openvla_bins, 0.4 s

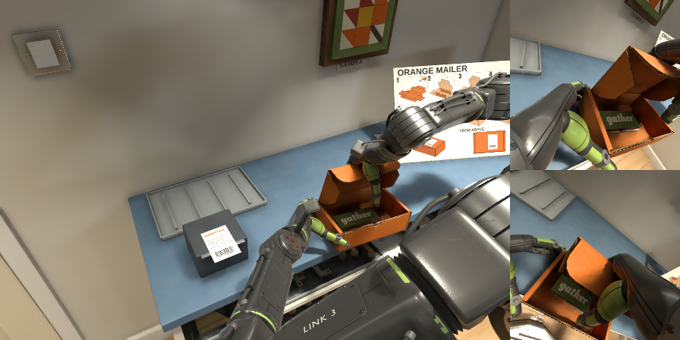R 257 47 795, 8 86 50, -35 -44 82, 93, tips 15 -5 124, 21 102 125, 4 104 125, -12 100 121, -28 104 103. L 185 128 808, 84 20 50, 33 53 -78, 96, tips 15 28 115, 21 -123 114, 4 -119 119, -13 -117 115, -27 -108 100. Base. Camera 620, -4 -81 -58

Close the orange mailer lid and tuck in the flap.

128 128 128 128 128 128 243 128 128 128 128 128 128 128 128 128 128 128 128 128 128 128 128 128 128 128 128 128 255 128 129 127 128 134 131 128 127 127 129 127 127 127 126 126 128 128 128
